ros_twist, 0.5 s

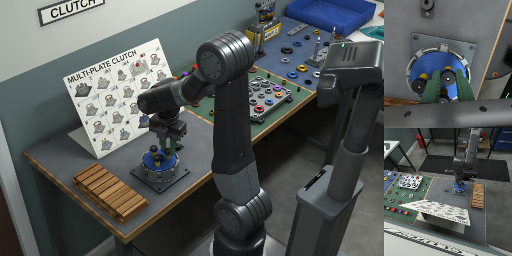R 423 -73 960, 0 0 -100, -96 -28 0, 23. Base. Camera -395 713 1945, 53 -58 -62, -73 -69 2

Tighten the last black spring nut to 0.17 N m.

twist: {linear: {x: -0.001, y: 0.000, z: 0.001}, angular: {x: 0.00, y: 0.00, z: 0.00}}
gripper: {position: 0.038}
cmd_vel: {linear: {x: 0.000, y: 0.000}, angular: {z: 0.000}}
